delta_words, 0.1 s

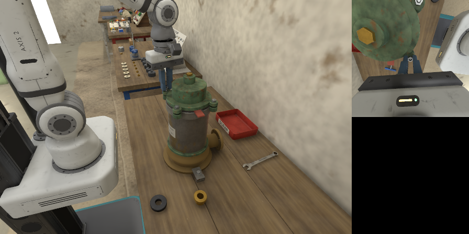R -38 285 591, 0 100 0, -87 0 -50, 12. Base. Camera 582, -1 58 82, 100 2 0

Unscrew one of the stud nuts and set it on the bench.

R up 1 ccw 31 close 12
